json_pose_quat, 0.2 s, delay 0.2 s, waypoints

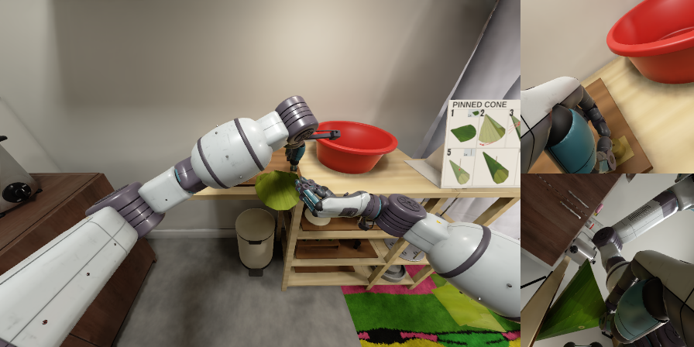R 671 -123 81, 80 59 14, -60 80 7, 0, tips 21 50 152, 25 65 154, 9 56 78. L 796 -119 55, 7 -4 -100, -100 6 -7, 0, tips 24 -48 134, 27 -67 136, 8 -54 93. Base. Head 0 36. Camera 266 0 402, 81 0 -58, 0 -100 0
{"right": {"position": [0.671, -0.123, 0.081], "rotation": [0.709, -0.182, 0.629, 0.261], "gripper": 0.000, "thumb": [0.021, 0.050, 0.152], "index": [0.025, 0.065, 0.154], "middle": [0.009, 0.056, 0.078]}, "left": {"position": [0.796, -0.119, 0.055], "rotation": [0.011, -0.684, 0.729, -0.038], "gripper": 0.000, "thumb": [0.024, -0.048, 0.134], "index": [0.027, -0.067, 0.136], "middle": [0.008, -0.054, 0.093]}, "base": [0.000, 0.000, 0.000], "head": [0.000, 0.620]}

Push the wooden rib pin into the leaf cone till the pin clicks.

{"right": {"rotation": [0.708, -0.185, 0.630, 0.261], "thumb": [0.029, 0.075, 0.142], "index": [0.030, 0.041, 0.143], "middle": [0.009, 0.056, 0.079]}, "left": {"rotation": [0.013, -0.681, 0.731, -0.037], "thumb": [0.025, -0.055, 0.130], "index": [0.028, -0.061, 0.132], "middle": [0.008, -0.054, 0.090]}, "base": [0.001, 0.000, 0.000], "head": [-0.004, 0.621]}
